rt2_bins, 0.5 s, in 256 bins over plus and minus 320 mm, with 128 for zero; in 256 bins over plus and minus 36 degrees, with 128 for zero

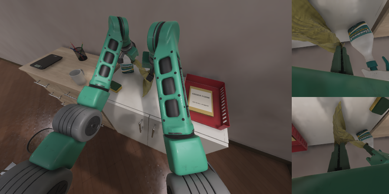R 674 161 339, 46 27 -85, -35 93 10, 2. L 770 324 307, 48 6 -87, 29 93 22, 2. Base. Head 23 52. Camera 269 29 660, 57 24 -79, 38 -92 0

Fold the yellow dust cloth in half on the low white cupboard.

0 128 128 128 128 128 128 255 128 128 128 128 128 128 244 128 131 124 128 128
